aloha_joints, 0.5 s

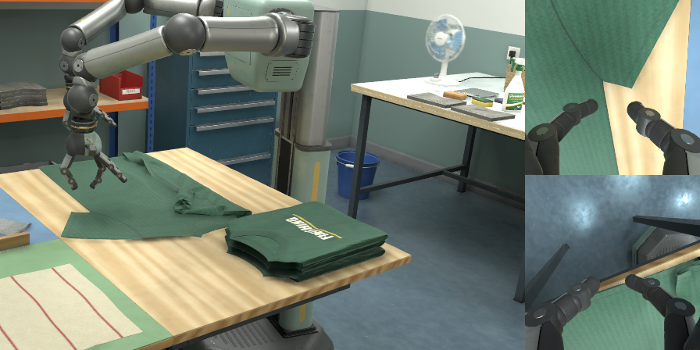R joints 98 40 -123 83 -69 15 -48, 541 -328 88, -15 0 -99, -99 1 15, 27, tips 0 -23 145, 23 102 129, 0 22 147, -23 103 129. L joints 95 19 -120 69 -64 14 -37, 628 173 87, -1 0 -100, 100 1 -1, 31, tips 0 25 145, 23 -103 129, 0 -23 147, -23 -102 129. Torso joints 781. Base. Camera 941 1942 733, -41 -86 -32, -91 40 8
[1.656, 0.333, -2.101, 1.209, -1.125, 0.247, -0.651, 0.25, 0.000, 0.025, 0.145, 0.023, -0.103, 0.129, 0.000, -0.023, 0.147, -0.023, -0.102, 0.129, 1.713, 0.705, -2.155, 1.442, -1.211, 0.264, -0.843, 0.21, 0.000, -0.023, 0.145, 0.023, 0.102, 0.129, 0.000, 0.022, 0.147, -0.023, 0.103, 0.129, 0.781, 0.000, 0.000, 0.000]

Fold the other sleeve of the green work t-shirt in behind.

[1.647, 0.378, -2.113, 1.155, -1.118, 0.270, -0.681, 0.20, 0.000, 0.023, 0.145, 0.023, -0.102, 0.128, 0.000, -0.022, 0.147, -0.023, -0.103, 0.129, 1.693, 0.616, -2.139, 1.363, -1.182, 0.263, -0.871, 0.21, 0.000, -0.023, 0.145, 0.023, 0.102, 0.129, 0.000, 0.022, 0.146, -0.023, 0.102, 0.129, 0.780, 0.000, 0.000, 0.000]
